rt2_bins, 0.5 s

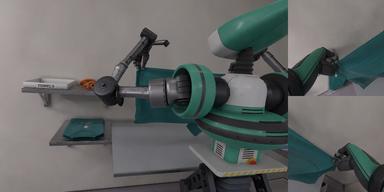R 430 -334 1340, 28 1 -96, 96 0 28, 0, tips 15 48 121, 20 59 126, 3 57 125, -13 52 122, -28 54 109. L 432 291 1340, 30 0 -95, -95 0 -30, 0, tips 18 -45 121, 24 -60 126, 3 -58 125, -13 -52 122, -28 -55 109. Base. Camera -484 488 1354, 95 -23 -19, -22 -97 9

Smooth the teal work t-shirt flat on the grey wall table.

0 128 128 128 128 128 128 255 128 128 128 128 128 128 128 128 128 128 128 128 128 128 128 128 128 128 128 128 128 255 128 128 128 128 128 128 128 128 128 128 128 128 128 128 128 128 128 128
